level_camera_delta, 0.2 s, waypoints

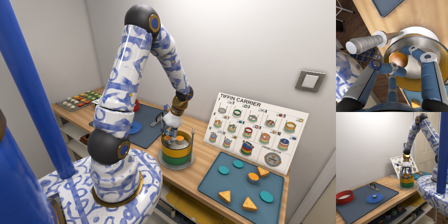R -11 519 660, -32 95 2, 95 32 -5, 42, tips 0 23 115, 31 15 148, -25 17 147. Base. Camera 648, 0 50 87, 100 0 0

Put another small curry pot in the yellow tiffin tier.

R500518500500500500485t500500500i492499498m510498497 B500500500
